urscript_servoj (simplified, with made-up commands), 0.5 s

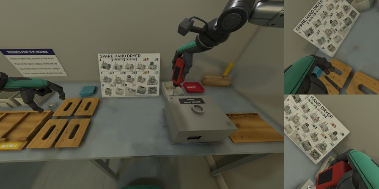R joints 140 58 -114 115 90 -65 46, 504 -172 285, 0 1 -100, 98 21 0, 35, tips 8 23 123, 21 70 125, 5 75 125, -13 64 121, -27 67 109. L joints 96 100 -79 121 100 -61 -9, 424 358 198, 0 0 -100, -87 49 0, 64, tips 15 -8 125, 23 -86 126, 6 -87 126, -10 -41 66, -21 -39 60. Torso joints 241. Base. Camera 144 -3 481, 75 -3 -66, -3 -100 0
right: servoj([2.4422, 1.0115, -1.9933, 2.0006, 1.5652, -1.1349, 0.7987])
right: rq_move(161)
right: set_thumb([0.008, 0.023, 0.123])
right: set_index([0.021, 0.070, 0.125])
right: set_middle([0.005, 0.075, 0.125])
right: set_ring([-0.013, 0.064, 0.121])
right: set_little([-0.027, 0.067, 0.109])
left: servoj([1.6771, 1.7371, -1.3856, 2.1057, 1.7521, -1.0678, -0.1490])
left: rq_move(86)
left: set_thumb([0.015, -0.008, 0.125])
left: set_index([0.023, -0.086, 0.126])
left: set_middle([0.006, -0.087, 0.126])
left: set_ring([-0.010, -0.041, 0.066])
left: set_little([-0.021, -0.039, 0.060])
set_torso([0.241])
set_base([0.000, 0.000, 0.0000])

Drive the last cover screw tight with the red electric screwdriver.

right: servoj([2.4429, 1.0243, -1.9533, 1.9698, 1.6363, -1.1470, 0.6810])
right: rq_move(199)
right: set_thumb([0.030, 0.075, 0.093])
right: set_index([0.020, 0.037, 0.112])
right: set_middle([0.004, 0.052, 0.118])
right: set_ring([-0.012, 0.059, 0.119])
left: servoj([1.6781, 1.7424, -1.3847, 2.1118, 1.7524, -1.0677, -0.1480])
left: set_thumb([0.015, -0.007, 0.125])
left: set_index([0.023, -0.085, 0.126])
set_base([0.000, 0.000, 0.0001])
